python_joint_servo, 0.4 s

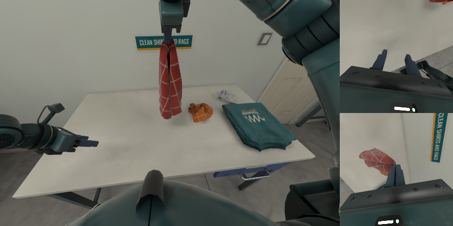R joints 113 19 -73 86 75 -100 -26, 537 -52 1310, 62 1 -79, 79 1 62, 2. L joints 57 87 -64 134 79 -54 18, 387 265 1010, 41 -33 -85, -52 -85 8, 49. Torso joints 446. Base. Head -7 43. Camera 112 -10 1380, 73 -9 -68, -12 -99 0
right.servo_j([1.969, 0.328, -1.273, 1.506, 1.306, -1.749, -0.461])
right.gripper.move(0.002)
left.servo_j([0.987, 1.524, -1.117, 2.339, 1.378, -0.944, 0.316])
left.gripper.move(0.049)
torso.move(0.446)
base.move(0.000, 0.000, 0.000)
head.move(-0.119, 0.750)

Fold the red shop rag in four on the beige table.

right.servo_j([1.970, 0.329, -1.273, 1.507, 1.305, -1.748, -0.461])
right.gripper.move(0.000)
head.move(-0.120, 0.750)
